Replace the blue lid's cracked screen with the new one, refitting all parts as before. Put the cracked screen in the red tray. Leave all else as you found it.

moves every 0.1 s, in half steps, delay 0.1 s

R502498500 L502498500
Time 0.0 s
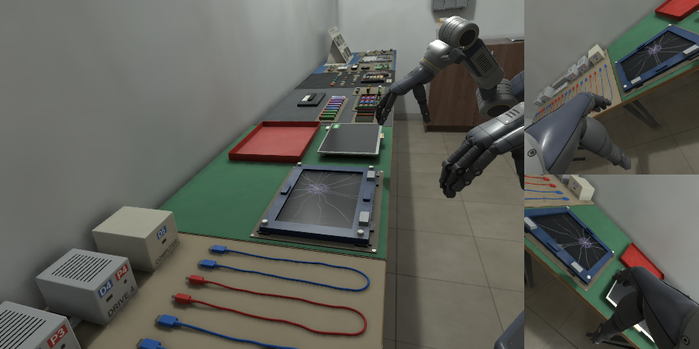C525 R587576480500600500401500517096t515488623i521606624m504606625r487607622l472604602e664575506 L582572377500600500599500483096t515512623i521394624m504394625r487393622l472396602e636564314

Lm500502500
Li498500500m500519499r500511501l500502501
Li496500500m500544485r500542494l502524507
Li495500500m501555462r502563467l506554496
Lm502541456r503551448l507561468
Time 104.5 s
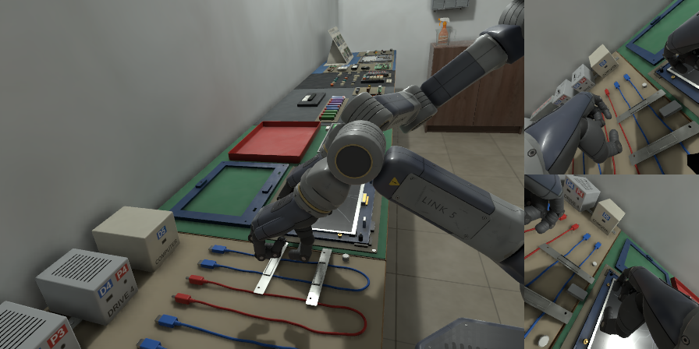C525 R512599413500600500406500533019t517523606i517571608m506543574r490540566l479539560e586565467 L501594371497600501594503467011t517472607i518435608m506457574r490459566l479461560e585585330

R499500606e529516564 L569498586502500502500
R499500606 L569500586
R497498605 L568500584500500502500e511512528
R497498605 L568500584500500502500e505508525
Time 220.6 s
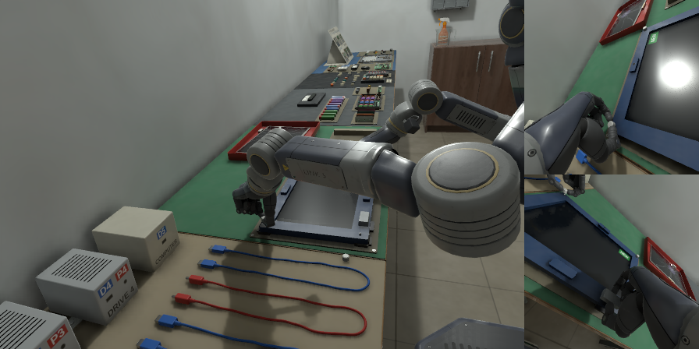C525 R560606460500600500406500533007t518531606i518562608m506545563r490542556l478541551e653592442 L489606414500600500543500410002t518466606i519442608m507456567r490459560l479460555e547549330

Rt499504498i501494497m500501499r499501499l500501499
Rt499505498i501493497 Li500503498m500500501r499500501
R504500501500498500500t500508496i502490495m500500501r500501500 L502502500t500498499i500504498m500500499r499499500l500500499
R504502501500496500500m500500501 L502504500r500499498l500499498
R504504501t501509496i502489495 L504504503t501497499i501505498m500499498
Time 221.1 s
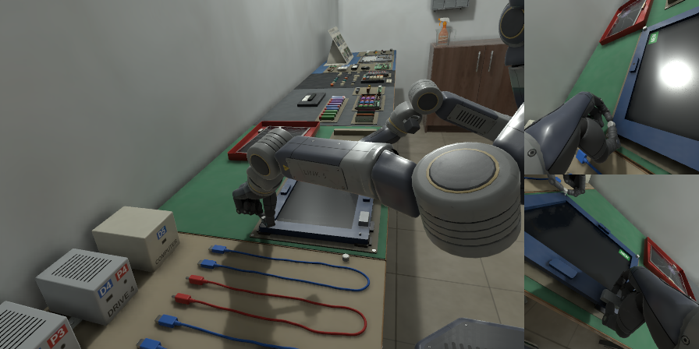C525 R560606460500600501406500533008t517531606i518562608m506545563r490543556l478542551e653592442 L489606414500600500543500410002t518466606i518442607m507456567r490459560l478460555e547549330

R502506500m500500499 L504504503m500499498r500499498
R502508500 L502506500l500500499
R502506500 L502506500
hold
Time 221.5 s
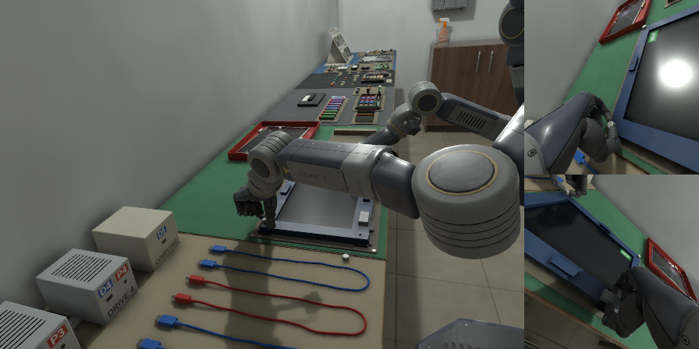C525 R560608460500600501405500532007t518531607i518562608m506545563r490543556l478542551e653592440 L489608414500600500543500410002t518466606i519442607m507455565r490458558l478459552e547550330

Lt500496499m500500499r500500499
hold
hold
hold
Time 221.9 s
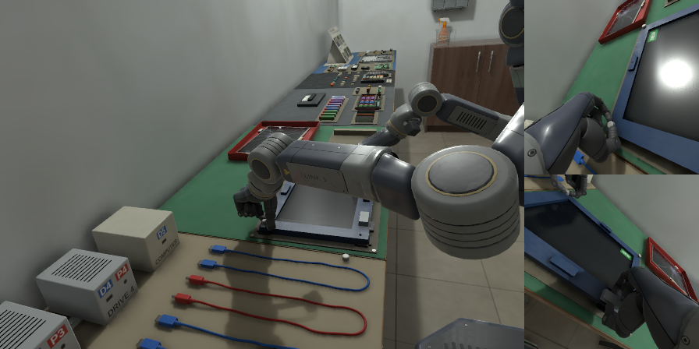C525 R560608460500600501405500532007t518531607i518562608m506545563r490543556l478542551e653592440 L489608415500600500543500410002t518466606i519442607m507455564r490458557l478459552e547550330

Rt500505498i501494498 Lt500498499i500502499
Rt501500500i500499500 Lt501500500i500501500
Rt500498500i500501500 Lt500502500i500499500
Rt500497500i500503500 Lt500503500i500497500
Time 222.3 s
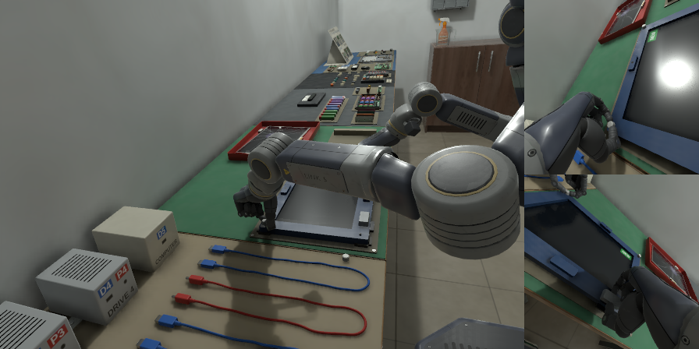C525 R560608460500600501405500532008t518531607i518562608m506545563r490543556l478542551e653592440 L489608414500600500543500410003t518466606i518442608m507455564r490458557l478459552e547550330

Rt500495501i500504500 Lt500505501i500496499
Rt499495500i499507500m500499503r500499502l500499501 Lt500503500i500496500
R504500501t499497499i499505499m500499506r500500504l501497503 Li500496500m500501503r500501502l500500502
Ri499502499r500499504l500498504 Li499498500
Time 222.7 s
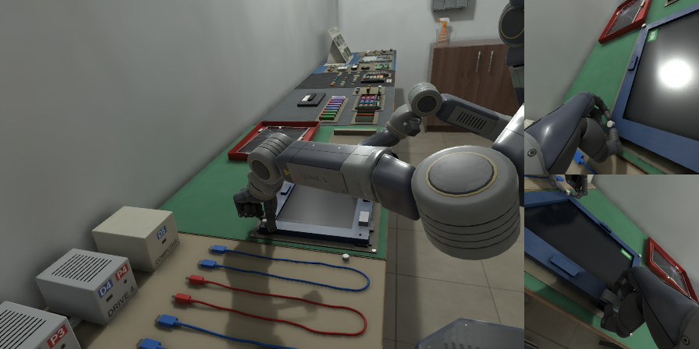C525 R560608460500600500405500532015t518526607i518566608m506545563r490543557l478542551e653592440 L489608414500600500543500410009t518471607i518438607m507455564r490458557l478459552e547550330

Rm500500506l501499506 Lt499500500m500501506l500500503
Rm500500506r500497504 Lm500500506r500500502l501502505
Rr500498504l501500504 Lm499500506r500503504
Rm500500503r500499504l500500502
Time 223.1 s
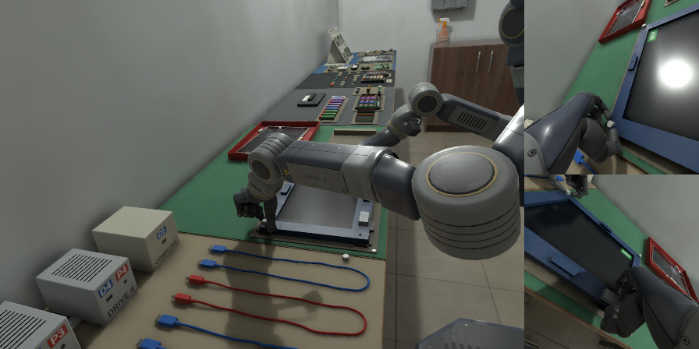C525 R560608460500600500405500532016t517525606i517569608m506544572r490541562l479540557e654592440 L489608414500600500543500410009t518471606i518436607m507457571r490459560l478460557e547550330

Rr500500502 Li500499500r500502503l500500502
R502498500r500500502l500499501 Lm500500501r500500502
R502490500 L502490500m500500501
R502478500 L502480500r500499501l501500501
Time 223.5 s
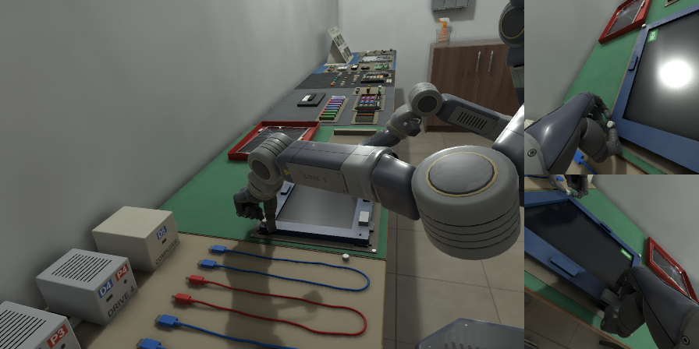C525 R560608460500600501405500532016t517525606i517569608m506544574r490540565l478539559e653592441 L489608414500600500543500410010t517471606i518435607m506457573r490461564l478461559e547550330

R511478496 L506478491r500499501
R528490491498504502500 L513488476r500499501
R531498487 L513500474r500499501
R520502492 L509510485
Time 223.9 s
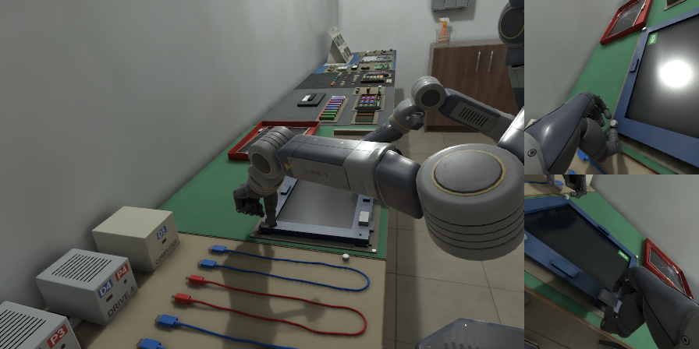C525 R562604459500600500406500533016t517525606i517569608m506544574r490540566l478539560e654591439 L490605412500600500543500410010t517471606i518435607m506457574r490460565l479461560e548549327

L502518498r500500501
L500522502
L502526500i499500502
L504532499i499498504
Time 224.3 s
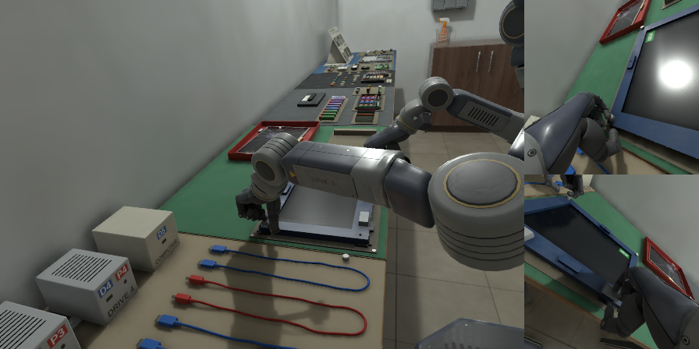C525 R565605458499600500406500533016t517525606i517569608m506544574r490540566l478539560e657590435 L490607411499600501543502410009t517471606i518437604m506457574r490460566l479461560e549551327

R500506500 L505534497
R500512500 L505534495i498495507
R500518500 L505526495i498494508e495498503
R500524500500500498500i500500501 L507510495i498493509
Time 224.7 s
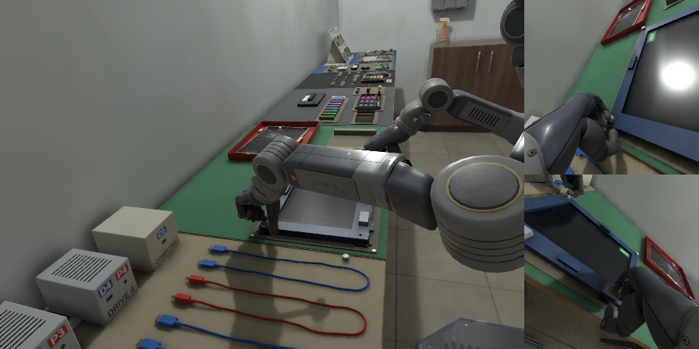C525 R565606458499600500406499533016t517525606i517568606m506544574r490540566l478539560e657589433 L490607411499600503543503410008t517471606i519439603m506457574r490460566l479461560e549551327

R500530500 L505498495i498493509
R502536498i499502504 L503490496i498493507
R505538497i499503506 L498488510i498494506
Ri498504508 L489492528
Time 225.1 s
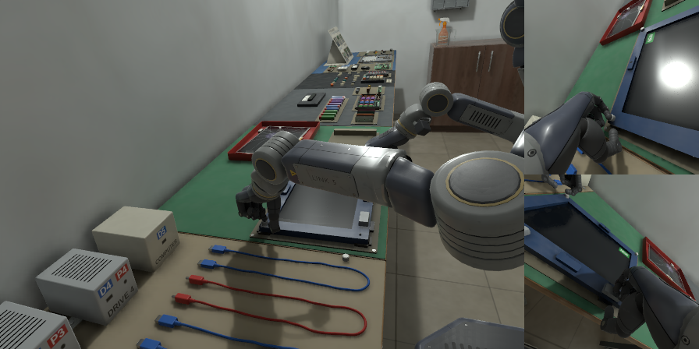C525 R564607459496600501406496534015t517525606i518566602m506544574r490540566l478539560e659589432 L491605410500600501543501410010t517471606i517435610m506457574r490460566l479461560e549550326

R507526495i498505509 L488502530i499498501
R507512495i498506510 L495512517i501502497
R507500495i498507510 L499516506i501504495
R505490497i498507509 L500514500i501504495
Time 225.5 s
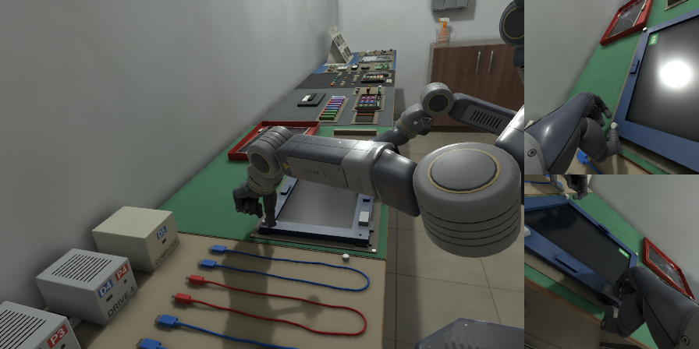C525 R564606459497600500406497534015t517525606i518566606m506544574r490540566l478539560e658589433 L489606415500600500543500410011t517471606i517432611m506457574r490460566l479461560e547550331

R494488501i498507507e475514536 L502508500
R474492509i498507504
R473506511i499504501
R490518508i501498496
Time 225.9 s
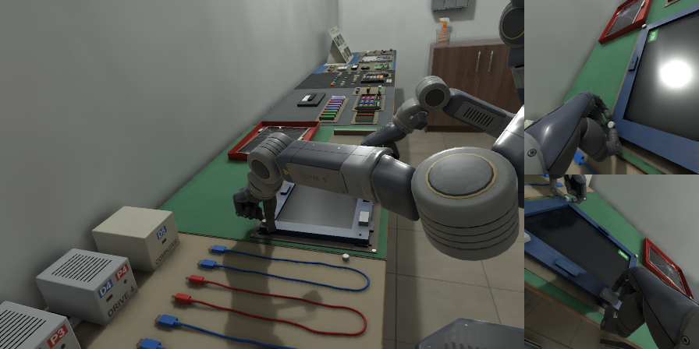C525 R562604459499600500406499533019t517525606i516573614m506544574r490540566l478539560e653592441 L489608415500600500543500410010t517471606i517435608m506457574r490460566l479461560e547551331

R502518500i501495494
R504514499
R504510499t500501500
hold
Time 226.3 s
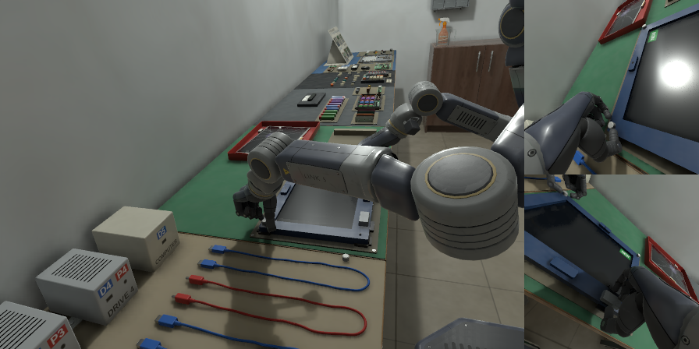C525 R560608460500600500406500533017t517525606i517569608m506544574r490540566l478539560e654592440 L489608415500600500543500410010t517471606i517435608m506457574r490460566l479461560e547550331

hold
hold
hold
Rt501503500i501495500 Lt500497500i500505500
hold
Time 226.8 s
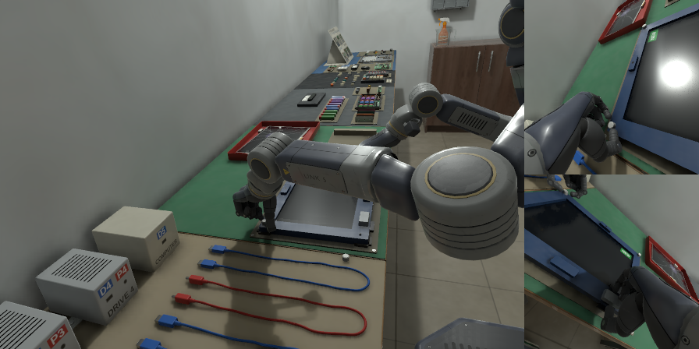C525 R560608460500600500406500533016t517526606i517569608m506544574r490540566l478539560e654592440 L489608415500600500543500410010t517471606i517435608m506457574r490460566l479461560e547550331

Rt501503500i501495500 Lt500497500i501505500
Rt500503500i500495500 Lt500497500i501505500
Ri500495500 Lt500499500i501505500
Rt500502500i499500500 Lt500503500i500505500
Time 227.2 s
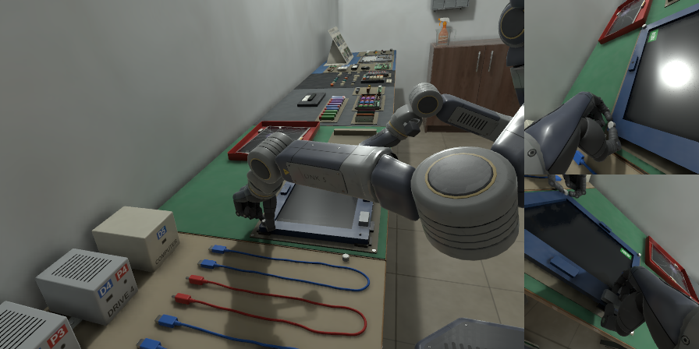C525 R560608460500600500406500533009t518530606i518563608m506544574r490540566l478539560e654592440 L489608415500600500543500410003t517467607i519441608m506457574r490460566l479461560e547550331

Rt500503500i500501499 Lt500500499i500501499
Rt500500499i501497498 Lt500497498i500502498m500500499r500499498l500500498
Rt500501499i501494498m500500497r500500497l501501498 Lt501495498i501503497m500500497r500500497
Li501504498l501500497
Rt500502499m500500497r500500497l501500497 L502496500t500497499m500500497r500500497
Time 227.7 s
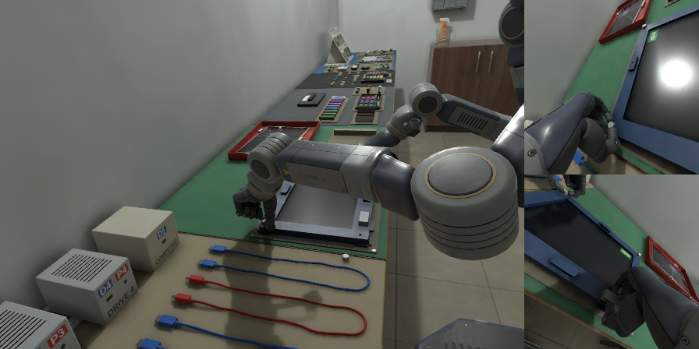C525 R560608460500600500406500533008t517531606i518562608m506544573r490540565l479539559e654592440 L489608415500600500543500410002t518467606i519443607m506457573r490460564l479461558e547550331

R502496500m500500497r500500497l500500497 Lm500500497r500500497l501500497
Rm500500497r500500497 L502494500m500500497r500500497
R502494500m500500497r500500497l500500498 L502492500m500500497r500500497l500500498
Rm500500497r500501497l500501498 L502492500
